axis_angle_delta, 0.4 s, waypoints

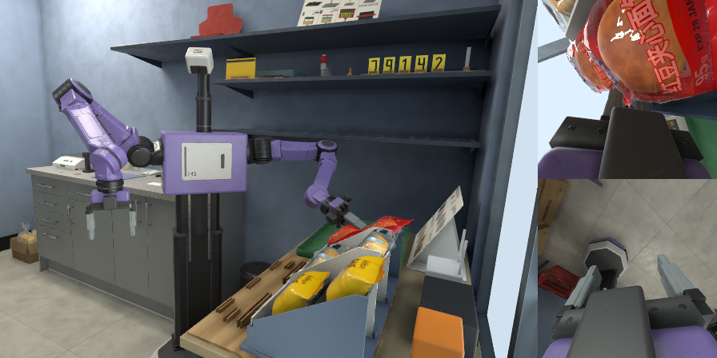R 432 -328 1031, 0 0 -100, 0 -100 0, 94. L 579 414 1022, 88 33 -34, -45 34 -83, 19. Base. Camera 1430 -253 1359, -92 36 -17, 36 93 3

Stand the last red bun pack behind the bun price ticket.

right position: 0.0 0.0 0.0
left position: -0.9 -0.8 -1.1; rotation: -0.39 0.92 0.01 0.7; gripper: 0.9
base: 0.0 0.0 0.0
